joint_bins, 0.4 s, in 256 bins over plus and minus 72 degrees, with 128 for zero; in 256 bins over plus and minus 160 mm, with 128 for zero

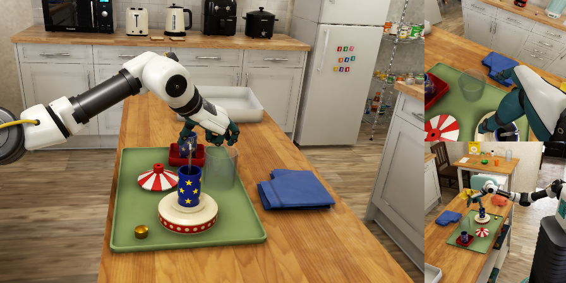R joints 31 38 81 41 -71 28, 588 -457 179, 18 37 -91, 90 -44 0, 96, tips 15 -12 123, 24 104 125, 7 106 125, -10 41 63, -21 39 57. Torso joints 416. Base. Camera 83 -1068 535, 59 69 -41, 77 -63 6

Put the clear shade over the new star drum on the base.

148 103 97 92 142 141 255 128 128 128 128 128 128 128 128 128 128 128 129 128 129 129 128 128 128 128
